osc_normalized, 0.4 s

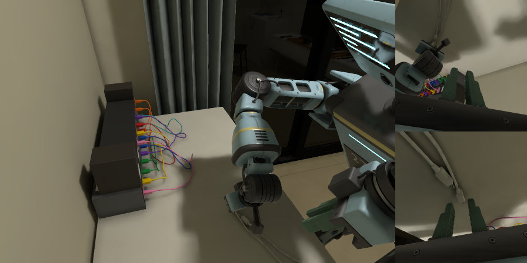R 500 -104 819, 6 -50 -86, 99 12 0, 25. L 488 159 1092, 30 -41 -86, 80 60 -1, 14. Base. Camera 725 345 1433, -19 -81 -56, -97 24 -2

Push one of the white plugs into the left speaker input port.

[0.001, -0.004, -0.134, 0.000, 0.000, 0.000, 0.55, 0.000, 0.000, 0.000, 0.000, 0.000, 0.000, 0.74, 0.000, 0.000, 0.000]
